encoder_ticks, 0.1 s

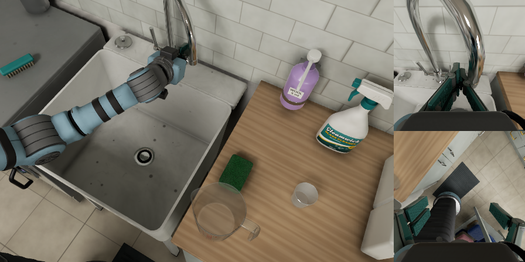R joints 69 1 46 1 -115 -1, 552 -210 1128, 0 0 -100, 0 -100 0, 120. L joints 42 24 55 -27 -51 50, 602 568 1085, 57 70 -44, 77 -63 -1, 0. Torso joints 488. Camera 470 -2 1709, 13 46 -88, 96 -28 0
2835,2063,2573,2059,737,2039,120,2529,2321,2673,1736,1472,2615,0,488

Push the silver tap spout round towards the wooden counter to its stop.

2836,2064,2571,2060,737,2038,120,2550,2312,2620,1699,1527,2641,0,488
